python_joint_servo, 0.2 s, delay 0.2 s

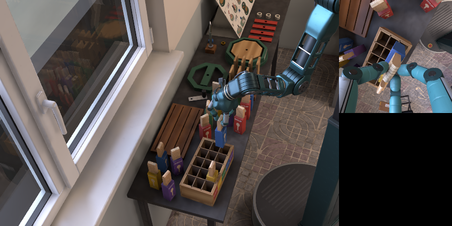R joints -83 16 110 -38 -96 -136, 208 393 270, 9 3 -100, -91 -41 -10, 14, tips 0 -21 153, 11 6 150, -11 6 150. Torso joints 833. Base. Camera -586 1179 1527, 56 -39 -73, -64 -76 -9
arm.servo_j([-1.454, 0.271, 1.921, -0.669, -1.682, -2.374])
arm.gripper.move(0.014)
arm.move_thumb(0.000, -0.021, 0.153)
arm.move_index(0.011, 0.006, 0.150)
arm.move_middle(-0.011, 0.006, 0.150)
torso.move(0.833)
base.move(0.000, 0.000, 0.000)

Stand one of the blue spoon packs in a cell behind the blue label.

arm.servo_j([-1.547, 0.338, 1.760, -0.693, -1.648, -2.259])
arm.gripper.move(0.000)
arm.move_thumb(0.000, -0.007, 0.147)
arm.move_index(0.001, 0.000, 0.144)
arm.move_middle(-0.001, 0.000, 0.144)
